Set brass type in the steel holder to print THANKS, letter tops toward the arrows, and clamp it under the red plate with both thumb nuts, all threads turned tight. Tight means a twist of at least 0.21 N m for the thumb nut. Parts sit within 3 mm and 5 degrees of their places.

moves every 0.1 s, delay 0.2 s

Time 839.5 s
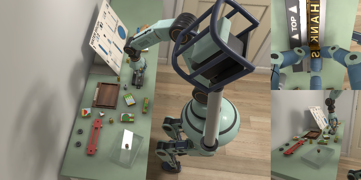C556 R506799484516598508580492441010t500483646i513507646m494503645e549679446

R501506500
R500506500
R500505500
R500505500
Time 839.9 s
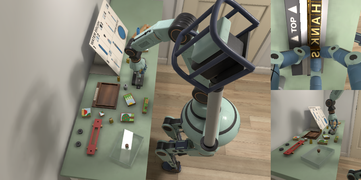C556 R506802484516598508580492441010t500483646i513507646m494503645e548680446

R500505500
R500504500
hold
R500500500
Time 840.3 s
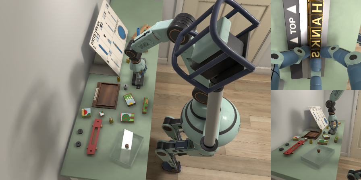C556 R506804484516598508580492441010t500483646i513507646m494504645e547680447

hold
hold
Rt500508496i493492496m505497497
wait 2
Rt500504498i496495498m503498499
Rt500501500i499500500m501500500
Rt500498500i502501500m498501500
R500499501t500496500i503502500m496502500
R500491501t500490500i508504500m487507500
R499481499t500478500i519511500m475514501
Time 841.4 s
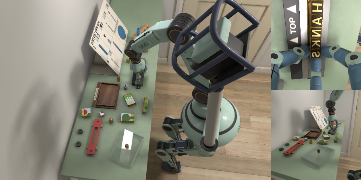C556 R506804484516598508580492441014t500481646i515509646m492505645e547680447

R495472491501498504500t500471500i526515500m468518501
R491468483501497509500t500480500
R487470474502496515500t500490500i513507500m485509500
R483475468502495519500
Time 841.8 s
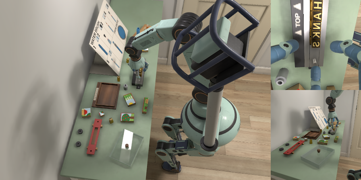C556 R504793481509599510582498443072t500453646i537522647m464521647e555675441

R481481465502494521500
R480486463501494521500
R476488457500493520500
R472490452498492517500
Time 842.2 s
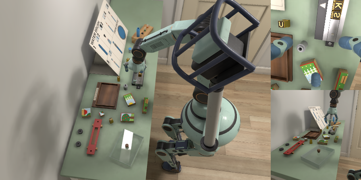C556 R495784466479597513583525450081t500451646i542524647m458524646e571670432

R469492449497492511500
R467494447496491505500
R467498445496491502500
R467500445497491501500
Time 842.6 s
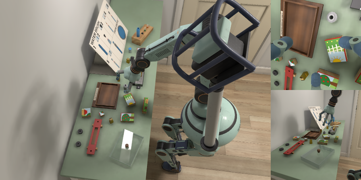C556 R481780445462592507583538459082t500451646i542524647m458524646e573669432

R467502446497491501500
R467505446497491501500
R468508446497491500500
R467510446498492497500
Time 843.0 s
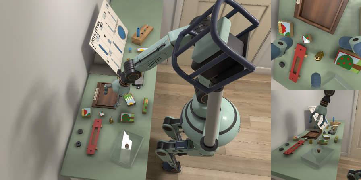C556 R467780422461592500587537469082t500451646i542524647m458524646e561672431

R467513449500493490500
R469517452503494483500
R472521456504494480500
R476523463504495481500
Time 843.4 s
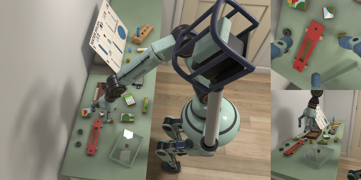C556 R453785400475597497595524478082t500451646i542524647m458524646e540681423

R482525472503497486500
R488526480503497491500
R493522489502498495500
R497516495500499498500
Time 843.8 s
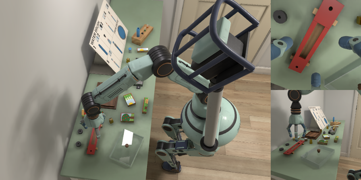C556 R446796387497600502599503485082t500451646i542524647m458524646e521698413

R499508498
hold
R500500500
hold
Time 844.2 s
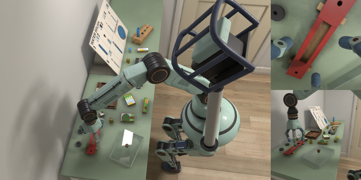C556 R445800386499600502599501486082t500451646i542524647m458524646e518701412

R500501501
R501507501
R501514500
R501516500
R501514501
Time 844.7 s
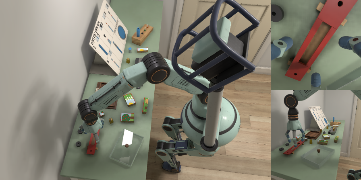C556 R445803386499600502599501486082t500451646i542524647m458524646e518702412

R500510501
R500507500
R500504500
R500503500
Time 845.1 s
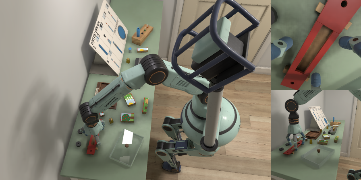C556 R445808386499600502599501486082t500451646i542524647m458524646e516704411

hold
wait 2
Rt500505501i495497500m505497500
Rt500503502
Rt500503502i495497500
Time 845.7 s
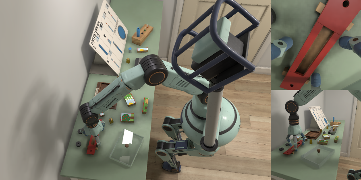C556 R445809386499600502599501486081t500451646i542524647m458524646e516704411

Rt500504501i497498500m504498500
Rt500506500i498499500
Rt500506500
Rt500506500
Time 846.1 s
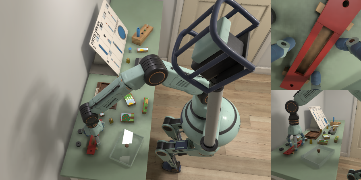C556 R445809386499600502599501486070t500457648i537521647m463521647e516704411

Rt500506500
Rt500506500
Rt500506500
Rt500506500
